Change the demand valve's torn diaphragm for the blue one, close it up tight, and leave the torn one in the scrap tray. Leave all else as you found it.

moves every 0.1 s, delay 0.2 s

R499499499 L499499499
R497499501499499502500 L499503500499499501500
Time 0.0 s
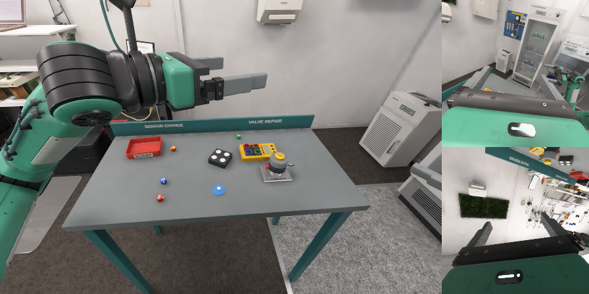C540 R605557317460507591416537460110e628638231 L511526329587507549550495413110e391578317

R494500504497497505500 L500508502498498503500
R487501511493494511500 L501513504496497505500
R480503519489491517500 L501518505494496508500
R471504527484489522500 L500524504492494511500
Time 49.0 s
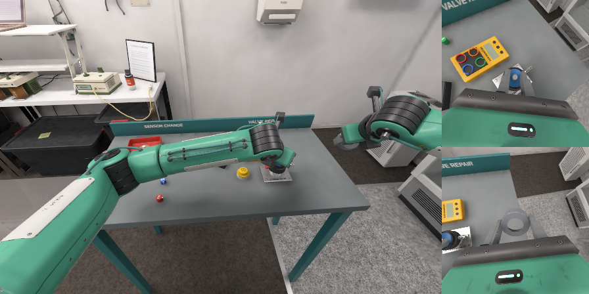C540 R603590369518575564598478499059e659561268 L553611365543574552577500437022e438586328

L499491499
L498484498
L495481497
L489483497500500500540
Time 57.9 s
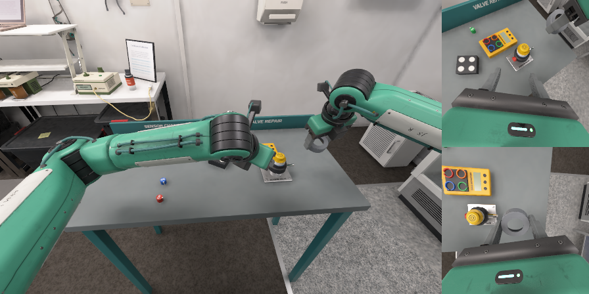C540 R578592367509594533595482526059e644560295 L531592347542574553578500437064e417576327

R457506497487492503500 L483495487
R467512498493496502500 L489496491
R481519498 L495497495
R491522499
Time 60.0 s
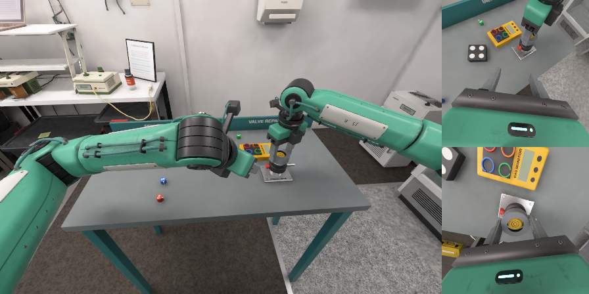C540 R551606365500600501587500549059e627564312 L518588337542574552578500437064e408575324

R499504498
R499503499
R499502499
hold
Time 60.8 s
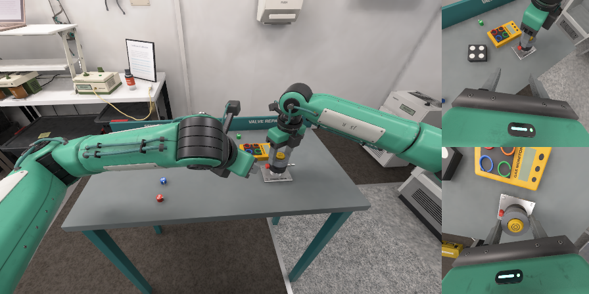C540 R551609365500600501587499549059e627565312 L518588337542574552578500437064e408575324

R499501499499552500500
R499501499500556500500
R499501499500557500500e500499500
R499501499500557500500
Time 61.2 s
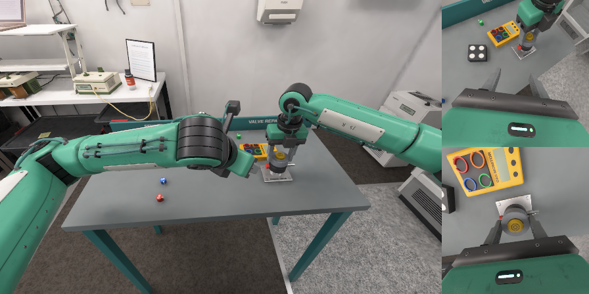C540 R551609365500600500600500505059e627566312 L518588337542574552578500437064e408575324

R499501499500557500500
R499501499500557500500
R499501499500557500500
R499501499499557500500
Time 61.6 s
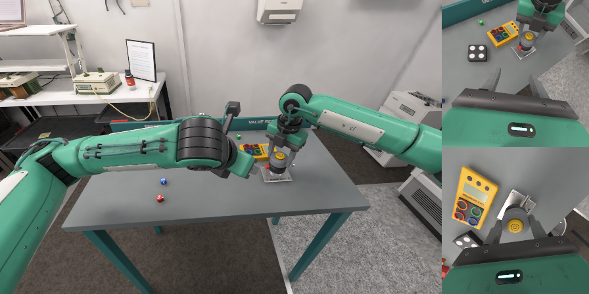C540 R551609365500600501565500424059e627566312 L518589337542574552578500437064e408576324

R499501499499557500500
R499501499500557500500
R499501500500557500500
R499501500499557501500
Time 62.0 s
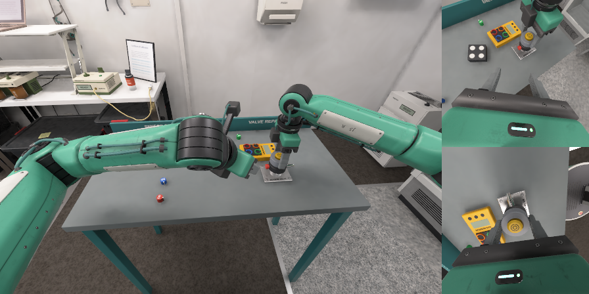C540 R551609365501600501489501401059e627568312 L518588337542574552578500437064e408575324

R499501500500557501500
R499501500500557500500e500501500
R499501500499558500500
R499501500500558501500
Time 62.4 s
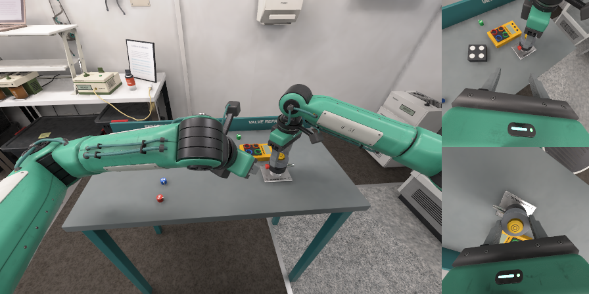C540 R551609365501600501420501440059e627569312 L518588337542574552578500437064e408576325

R499501500500557501500
R499501500500557500500
R499501500500557500500
R499501500500557501500
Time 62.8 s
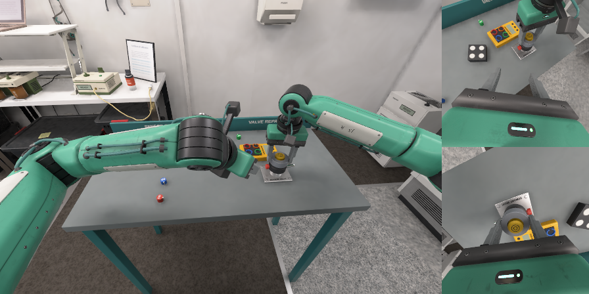C540 R551609365501600500400501507059e627569312 L518589337542574552578500437064e408576324

R499501500500555501500
R500501500500543500500
R500501500500529500500
R500501500500515500500e499499501
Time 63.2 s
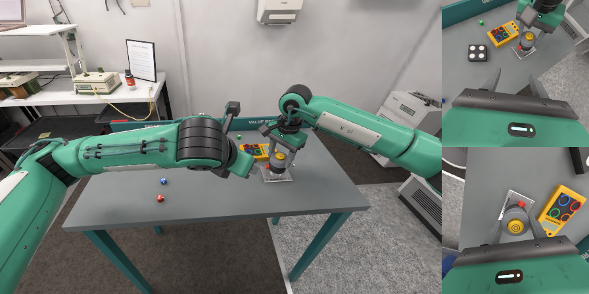C540 R551609365500600500444500583059e627571312 L518589337542574552578500437064e408576324

hold
hold
hold
R500499499
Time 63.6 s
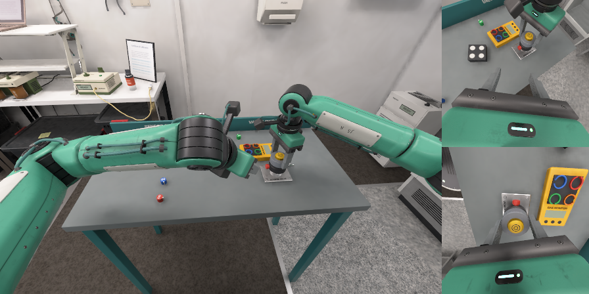C540 R551609365500600500469500595059e627571312 L518588337542574552578500437064e408575325

hold
hold
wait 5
R500500499500499500513
R500501500500494500500
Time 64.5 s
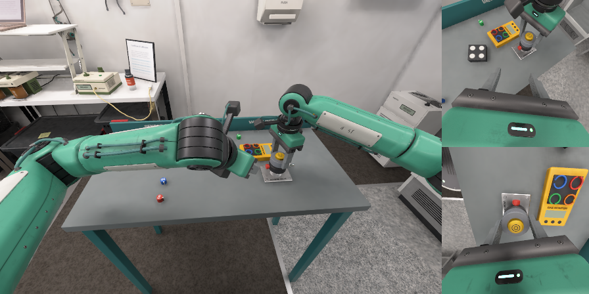C540 R551609365500600500469500595059e627570312 L518588337542574552578500437064e408575324

R500501500500476500500
R499500499500457500500
R499499499501446500500
R499499499501443500500
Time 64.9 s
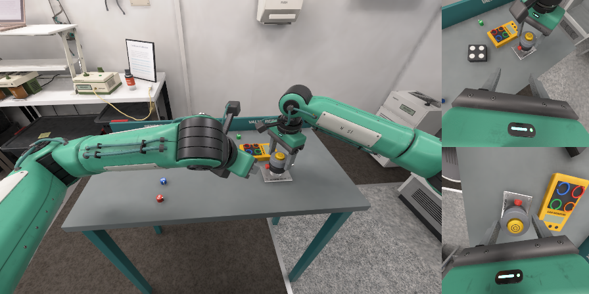C540 R551610365500600500455500589072e627571312 L518588337542574552578500437064e408575324

R499499499500443500500
R499499499500443500500
R499499499500443500500
R500499499501443500500
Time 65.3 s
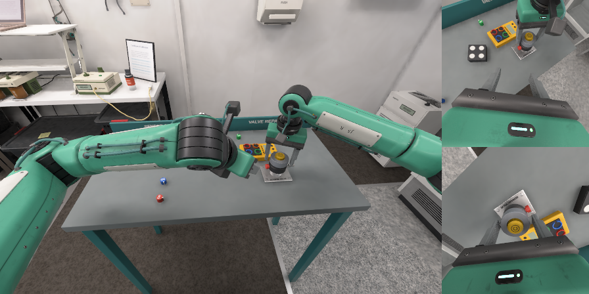C540 R551610365500600500402500521072e627570312 L518588337542574552578500437064e408575324

R500499499501443500500
R500498499500443500500e501495500
R499498499500443500500
R499499499500443500500
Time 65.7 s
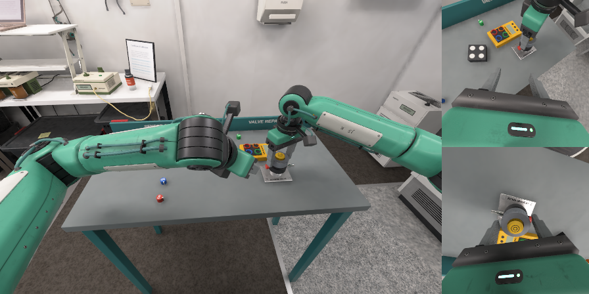C540 R551610365500600501418501442072e627569311 L518588337542574552578500437064e408575324

R499500498500443500500
R499499499500443500500
R499498499500443501500
R499499499500443501500
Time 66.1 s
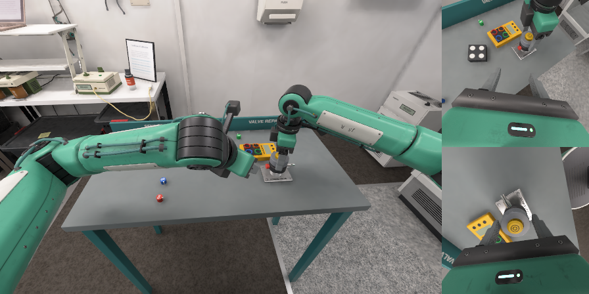C540 R551610365501600500487500401072e627568312 L518588337542574552578500437064e408575324

R500499499501443500500
R500499499501445500500
R500499499500454500500e499497501
R499499499500465500477
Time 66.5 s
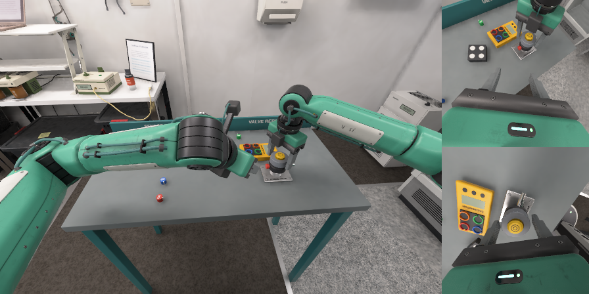C540 R551610365500600501564500423072e627568311 L518588337542574552578500437064e408575324

R499499499500481500500
hold
hold
R499499499500503500500
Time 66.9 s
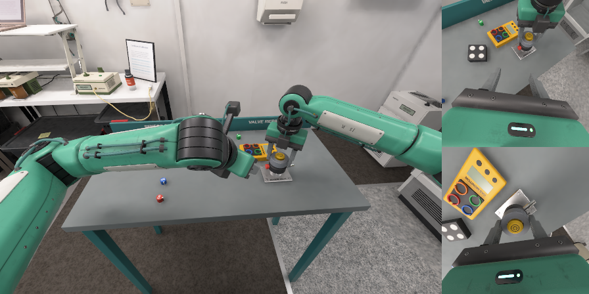C540 R551610365500600500590500456059e627567311 L518588337542574552578500437064e408575324

R499499499500514500500
R499499499500528500500
R499499499500541500500
R499499499500550500500
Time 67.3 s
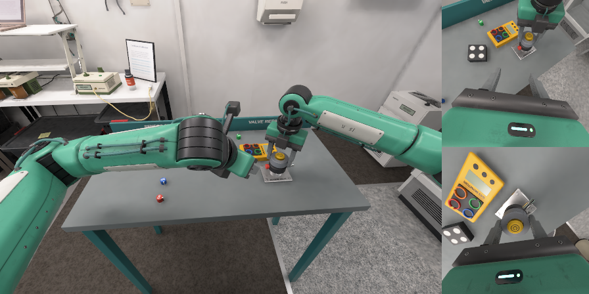C540 R551610365500600500583500444059e627567311 L518588337542574552578500437064e408575324

R499499499500554500500
R499499499499554500500
R499499499499554500500e499500501
R499499499499554500500
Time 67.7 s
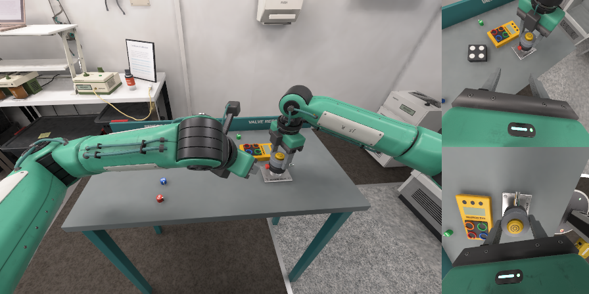C540 R551610365500600501526501403059e627568311 L518588337542574552578500437064e408575324

R499499499499555500500
R499499499499555500500
R499499499499554500500
R499499500499554500500
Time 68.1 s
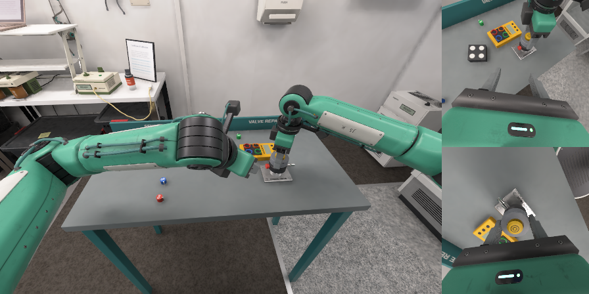C540 R551610365500600501450501413059e627568311 L518588337542574552578500437064e408575324

R499499500499554501500
R499499500499555501500
R499499500499555501500
R499499500500554501500e498502501
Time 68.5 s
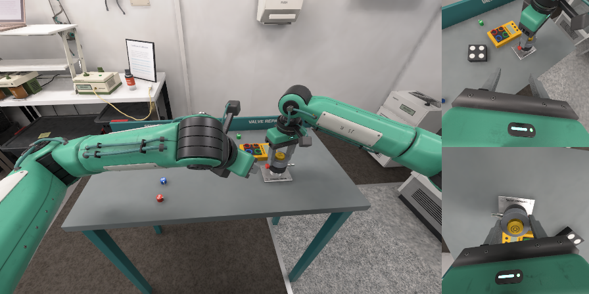C540 R551610365501600501404501473059e627569312 L518588337542574552578500437064e408575324

R499499500500554501500
R499499500500555501500
R499499500500555501500
R499499500500552501500
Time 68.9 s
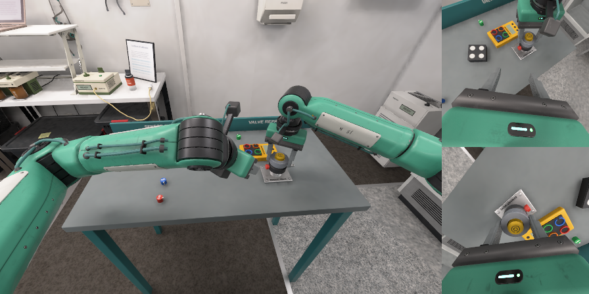C540 R551610365501600500413501549059e627570312 L518589337542574552578500437064e408576324

R499499500500541500500
R499499500501528500500e499500501
R499499500501514500500
hold
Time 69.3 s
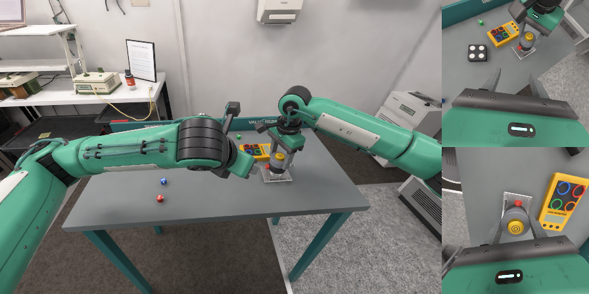C540 R551610365500600500461500592059e626572312 L518589337542574552578500437064e408576324

hold
hold
R499499500501499500513
R499499500501494500500
R499499499500475500500
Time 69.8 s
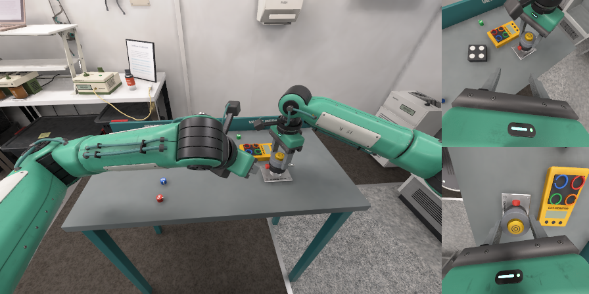C540 R551610365500600500469500595059e626571312 L518588337542574552578500437064e408575324

R500499498500456500500
R500499499501446500500
R500499499501444500500
R499499499500443500500
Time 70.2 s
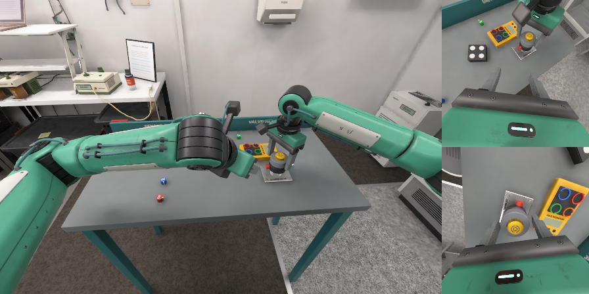C540 R551610365500600500440500580072e627571312 L518588337542574552578500437064e408575324

R499499499500443500500
R499499499500443500500e501495500
R500499499501443500500
R500498499501443500500
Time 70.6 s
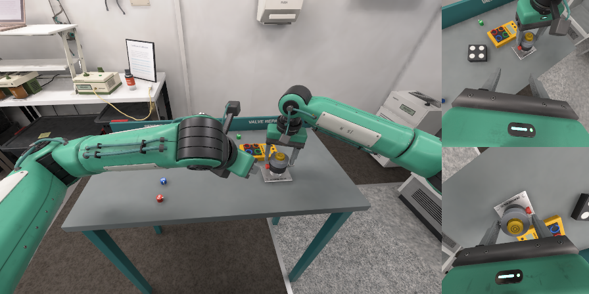C540 R551610365500600500401500511072e627570312 L518588337542574552578500437064e408575324

R499499499500443500500
R499499499500443500500
R499499499500443500500
R500499499500443500500
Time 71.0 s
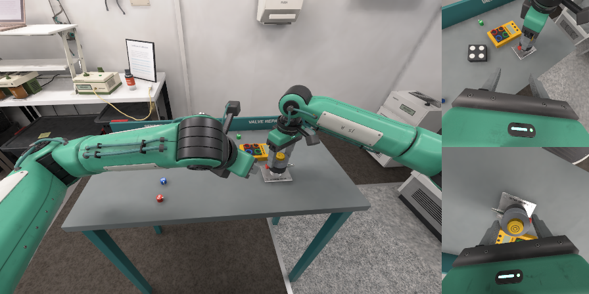C540 R551610365500600500425501434072e627569312 L518588337542574552578500437064e408575324

R500499499500443500500
R499499499500443500500
R499499499500443501500
R499499499500443501500e499496501
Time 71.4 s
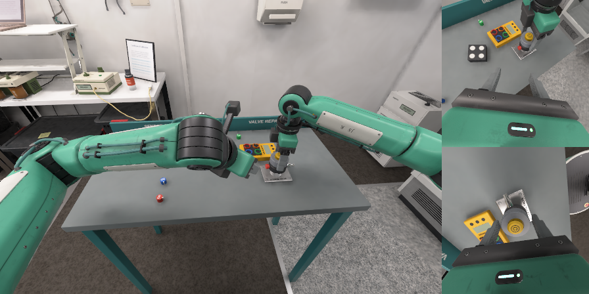C540 R551610365501600500497500400072e627568312 L518588337542574552578500437064e408575324

R500499499501445500500
R500498499501453500500
R500499499500465500477
R499499499500482500500
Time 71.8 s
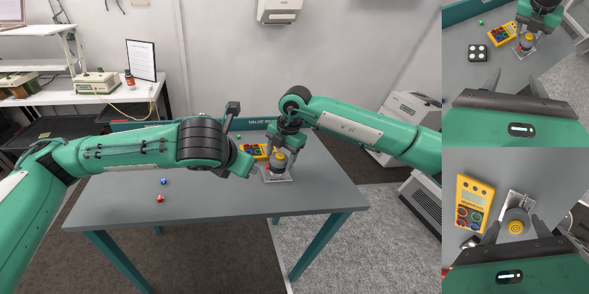C540 R551610365500600500571500429072e627567311 L518589337542574552578500437064e408576324

hold
hold
R499499499500502500500
R499499499500514500500
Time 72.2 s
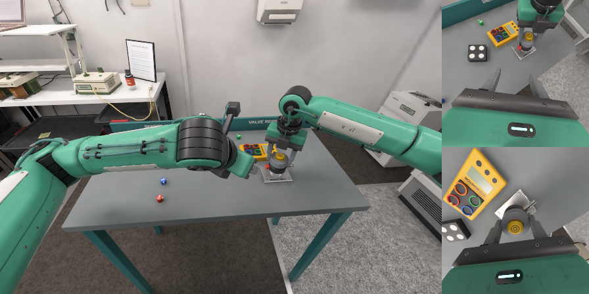C540 R551610365500600500589500455059e627567311 L518589337542574552578500437064e408576324

R499499499500528500500
R499499499500542500500
R499499499500551500500
R499499499500554500500
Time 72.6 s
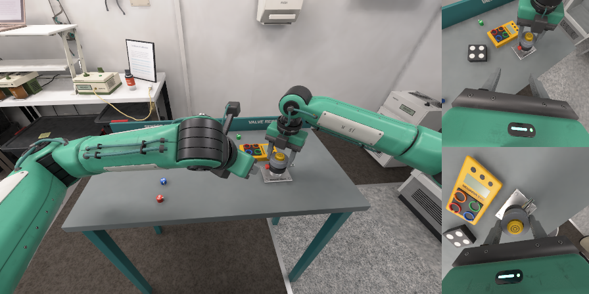C540 R551610365500600500579500439059e627567311 L518589337542574552578500437064e408576324

R499499499499555500500
R498499499499555500500
R498499499499555500500e498498502
R498499499499555500500
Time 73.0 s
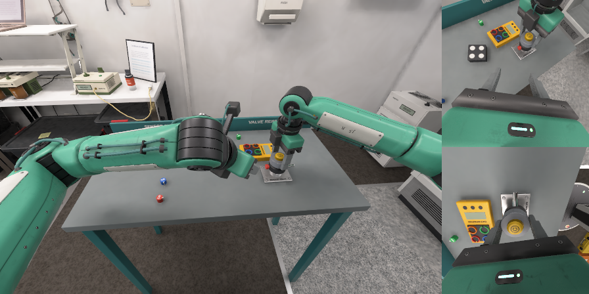C540 R551610365500600501515501401059e627569311 L518589337542574552578500437064e408576324

R498499500499555500500
R499499500499555500500
R499499500499556500500
R499499500499556501500
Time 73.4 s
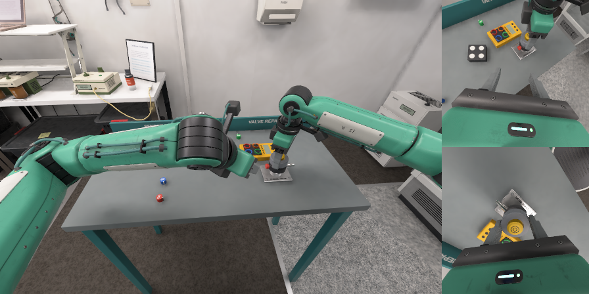C540 R551610365500600501449501414059e627568311 L518588337542574552578500437064e408575324

R499499500499555501500
R499499500500555501500
R499499500500555501500
R499499500500555501500
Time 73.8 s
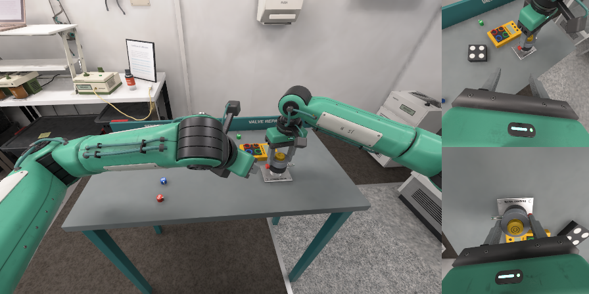C540 R551610365501600500401501486059e627569312 L518588337542574552578500437064e408575324

R499499500500556501500
R499499500500556501500
R500499500500552500500
R500499500500538500500
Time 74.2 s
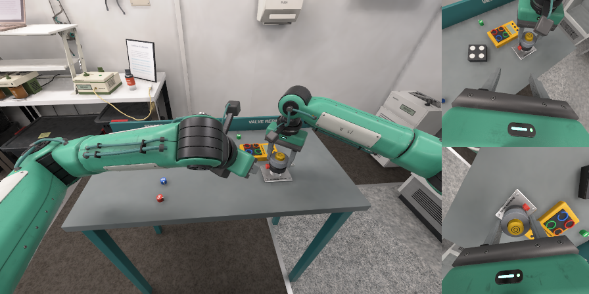C540 R551610365501600500415501553059e627571312 L518588337542574552578500437064e408575324

R500499500500523500500
R499499500500512500500
R498499499
hold
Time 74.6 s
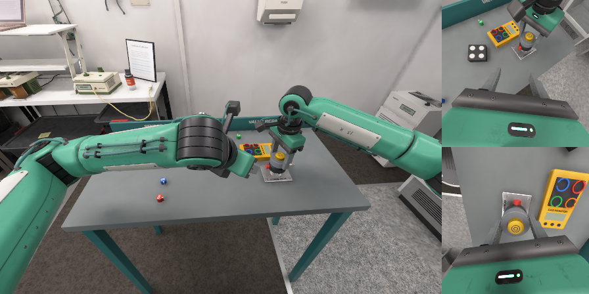C540 R551610365500600500465500594059e627572311 L518588337542574552578500437064e408575324

hold
R498499499500504500500e499498501
R498499499500508500500e499498501
R498499499500510500500
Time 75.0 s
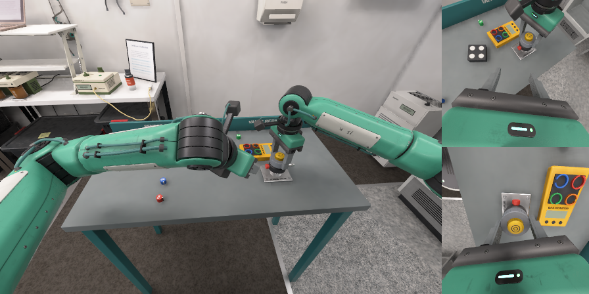C540 R551610365500600500469500595058e626572312 L518588337542574552578500437064e408575324

R498499499500510500500
hold
hold
hold
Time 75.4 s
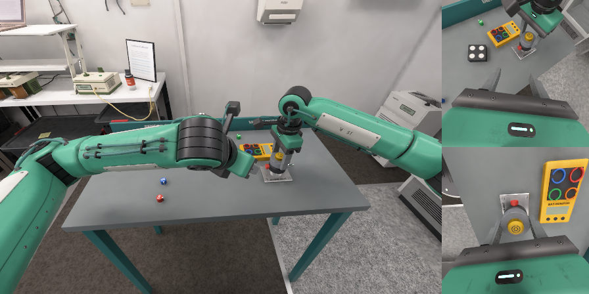C540 R551610365500600500479500598058e627571312 L518588337542574552578500437064e408575324

R499499500500506500500
R499499500500510500500
R499499500500512500500
R499499500500512500500
hold
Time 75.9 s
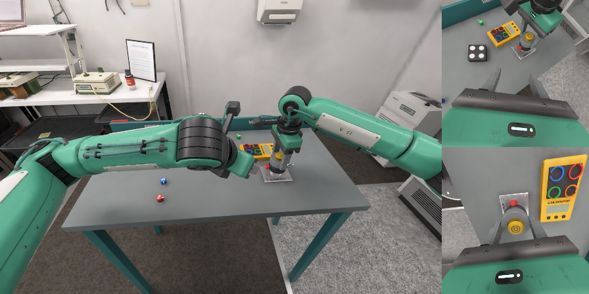C540 R551611365500600500485500599058e626572312 L518588337542574552578500437064e408575324

R499499500500506500500
hold
hold
R500499500501502500530
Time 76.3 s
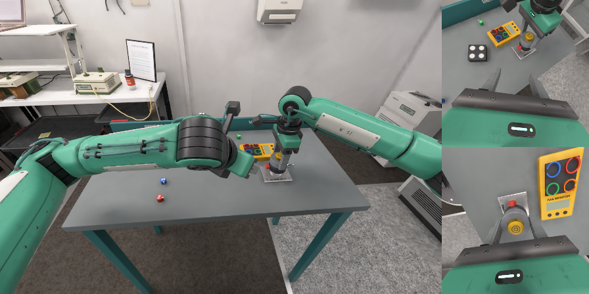C540 R551611365500600500493500600059e626572312 L518588337542574552578500437064e408575324

R500498500501501500500
R499498499500500500500
R499497498
R499492499
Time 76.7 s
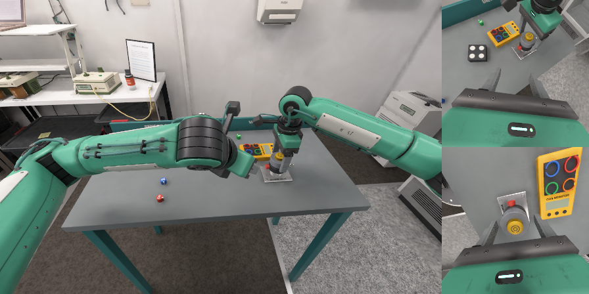C540 R551611365500600501494499600081e627572311 L518588337542574552578500437064e408575324

R500483499
R501472499
R503465498502499499500e500477502
R508465498506495499500e509470495
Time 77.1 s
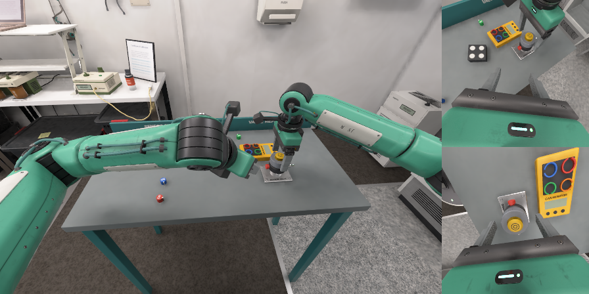C540 R551607365500600500494500600089e626570312 L518588337542574552578500437064e408575324

R515470498511491498500e516476488
R522479497514488497500
R528486497517486495500
R531490497519484493500
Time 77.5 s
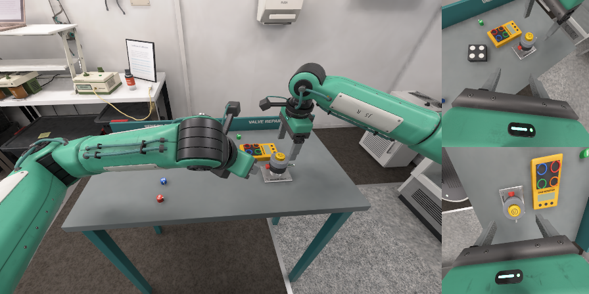C540 R555594365501600509487492599089e631560309 L518588337542574552578500437064e408575324

R532491496520484492500
R530491496519485492500
R528491496517487492500
R526491496513489492500
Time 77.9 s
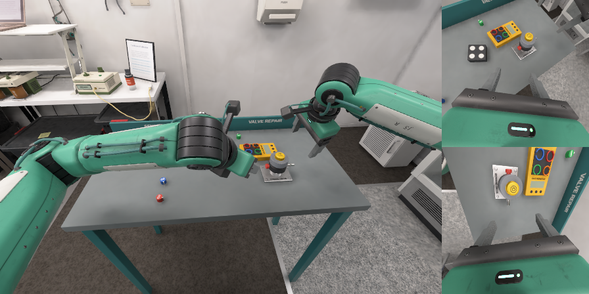C540 R567589364505593535465469588089e642559297 L518588337542574552578500437064e408575324

R523492496510492493500
R517494497507495495500
R511496498505497498500
R505498498502498499500
